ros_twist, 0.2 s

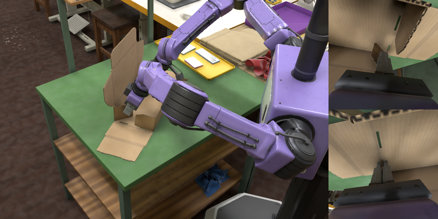R 566 -215 19, 37 -2 -93, 5 100 0, 7. L 585 -4 54, 42 -5 -91, 7 100 -2, 0. Base. Camera 226 894 884, 18 -74 -65, -96 -26 3

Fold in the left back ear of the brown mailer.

right_twist: {linear: {x: 0.000, y: 0.000, z: 0.000}, angular: {x: 0.00, y: 0.00, z: 0.00}}
right_gripper: {position: 0.000}
left_twist: {linear: {x: 0.081, y: -0.097, z: -0.001}, angular: {x: 0.02, y: 0.01, z: 0.00}}
left_gripper: {position: 0.000}
cmd_vel: {linear: {x: 0.000, y: 0.000}, angular: {z: 0.00}}
